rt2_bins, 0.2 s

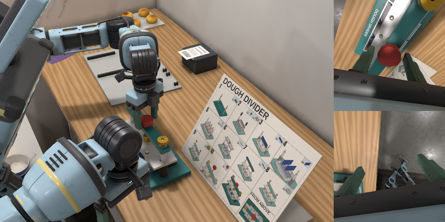R 468 -363 1058, 0 0 -100, -64 -77 0, 110. L 487 46 984, 0 1 -100, 66 75 0, 60. Base. Camera 577 -953 1789, -2 79 -61, 100 2 -1

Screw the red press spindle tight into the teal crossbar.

0 128 128 128 128 128 128 0 128 128 129 128 128 128 116 128 128 128
